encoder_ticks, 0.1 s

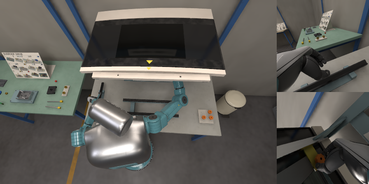R joints 54 54 -21 79 -87 -39 -61, 553 -557 647, 0 0 100, 83 -56 0, 15, tips 15 25 123, 15 67 125, 7 44 69. L joints 19 21 -32 121 -21 -105 111, 484 245 130, 52 -12 -85, -24 -97 -1, 23, tips 15 -28 124, 22 -66 125, 4 -65 126. Torso joints 332. Base. Camera -134 -179 1336, 44 0 -90, -17 -98 -8
2668,2657,1815,2951,1060,1599,1359,15,15,25,123,15,67,125,7,44,69,2269,2290,1689,3420,1807,858,3310,23,15,-28,124,22,-66,125,4,-65,126,332,0,0,2048

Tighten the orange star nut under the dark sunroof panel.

2659,2686,1805,2959,1040,1622,1456,0,16,42,119,18,48,119,7,44,66,2268,2291,1690,3420,1808,858,3310,23,16,-28,124,22,-66,125,4,-65,126,332,0,0,2048
